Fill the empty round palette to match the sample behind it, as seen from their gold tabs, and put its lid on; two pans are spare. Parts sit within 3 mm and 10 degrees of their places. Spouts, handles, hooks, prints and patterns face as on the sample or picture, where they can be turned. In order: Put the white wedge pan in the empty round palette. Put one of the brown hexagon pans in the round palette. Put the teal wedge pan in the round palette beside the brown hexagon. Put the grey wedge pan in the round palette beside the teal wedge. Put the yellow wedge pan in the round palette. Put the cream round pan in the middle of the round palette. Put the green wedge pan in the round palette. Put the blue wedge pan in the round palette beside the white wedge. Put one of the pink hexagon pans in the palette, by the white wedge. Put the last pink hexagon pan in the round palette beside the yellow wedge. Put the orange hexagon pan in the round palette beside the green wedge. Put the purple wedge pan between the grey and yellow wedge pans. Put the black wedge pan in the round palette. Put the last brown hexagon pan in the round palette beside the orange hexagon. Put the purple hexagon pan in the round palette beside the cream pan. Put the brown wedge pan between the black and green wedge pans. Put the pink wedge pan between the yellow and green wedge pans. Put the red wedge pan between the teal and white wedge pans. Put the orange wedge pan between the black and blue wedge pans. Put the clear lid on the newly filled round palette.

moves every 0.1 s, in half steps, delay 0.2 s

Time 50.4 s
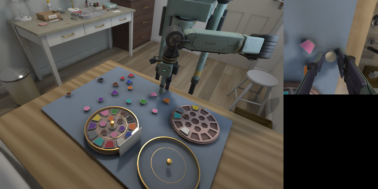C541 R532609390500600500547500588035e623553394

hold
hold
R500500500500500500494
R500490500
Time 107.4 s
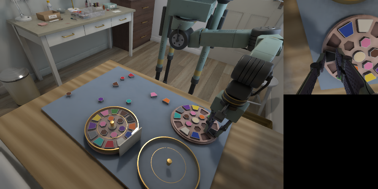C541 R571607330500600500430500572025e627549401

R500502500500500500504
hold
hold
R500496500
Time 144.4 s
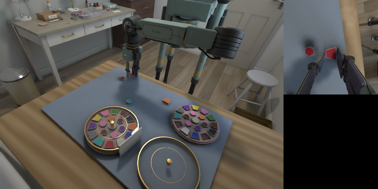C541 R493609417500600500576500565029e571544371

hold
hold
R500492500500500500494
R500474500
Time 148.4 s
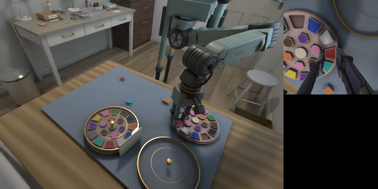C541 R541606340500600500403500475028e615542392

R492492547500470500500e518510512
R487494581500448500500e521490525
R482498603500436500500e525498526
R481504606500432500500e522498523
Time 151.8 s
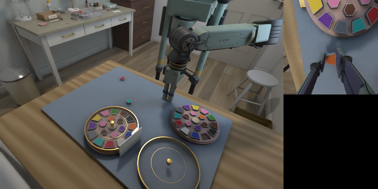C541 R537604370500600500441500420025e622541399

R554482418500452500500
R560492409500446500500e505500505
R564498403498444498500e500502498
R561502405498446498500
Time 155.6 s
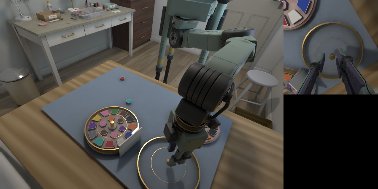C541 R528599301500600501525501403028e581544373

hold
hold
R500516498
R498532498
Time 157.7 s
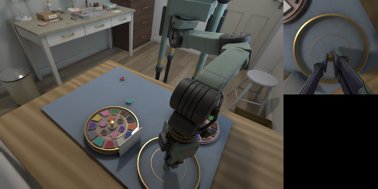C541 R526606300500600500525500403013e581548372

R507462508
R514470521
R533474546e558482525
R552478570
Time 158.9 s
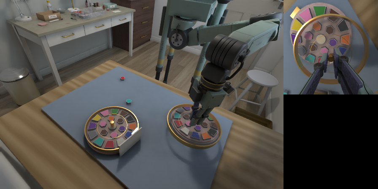C541 R555597338500600499525499403013e621536400

R511508517
hold
hold
hold
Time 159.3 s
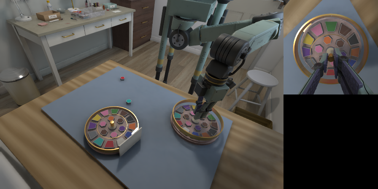C541 R559599343500600500525500403013e625537405

R500506500
R500514500
R500520500
R500520498
R500516500
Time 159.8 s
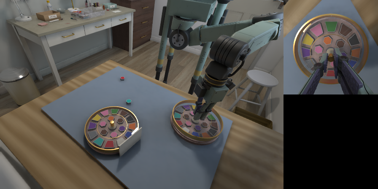C541 R559601343500600500525500403013e625537404

R500512500
R500506500
hold
hold
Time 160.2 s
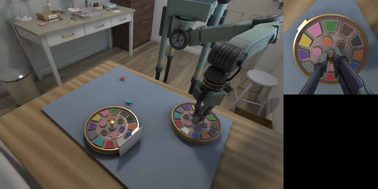C541 R559604343500600500525500403013e625539404

R500506500500500500517
hold
hold
hold
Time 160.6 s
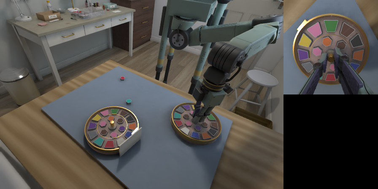C541 R559605343500600500525500403018e625539404

hold
hold
R500490500
R500470500
R500444500
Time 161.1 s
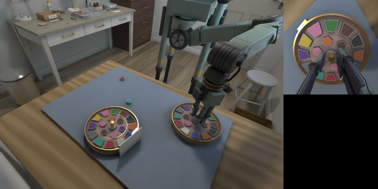C541 R559604343500600500525500403030e625539404

R500422500e495488503
R500418500e499502496
R500426498e495494497
R500444500e492488498
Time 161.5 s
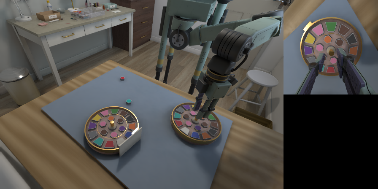C541 R559593343500600500525500403030e624536405

R500462500e495496497
R500480500e499504496
hold
R500498500
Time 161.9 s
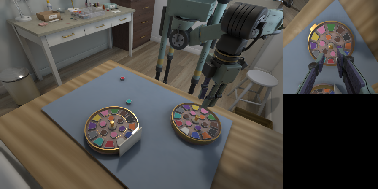C541 R559580343500600500525500403030e623535404

hold
hold
hold
hold
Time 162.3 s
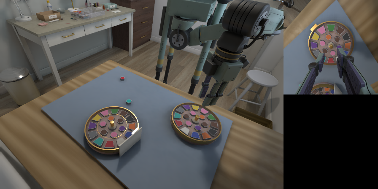C541 R559579343500600500525500403030e623535404

hold
hold
hold
hold
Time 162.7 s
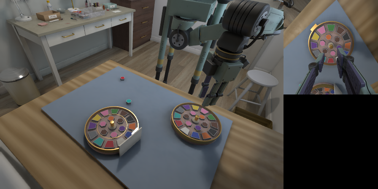C541 R559580343500600500525500403030e623535404

hold
hold
hold
hold
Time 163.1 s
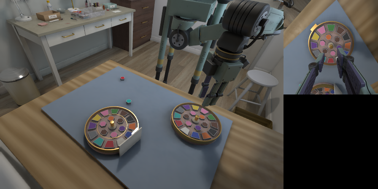C541 R559580343500600500525500403030e623535404

done
